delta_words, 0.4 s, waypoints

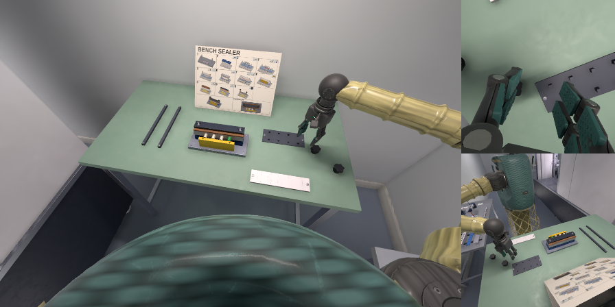R 329 593 526, 0 100 0, -64 -1 77, 56. Base. Head -3 54. Camera 696, 0 81 59, 100 0 0

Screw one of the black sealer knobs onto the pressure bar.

R right 55 down 29 near 8 ccw 7 B500500500 E501499
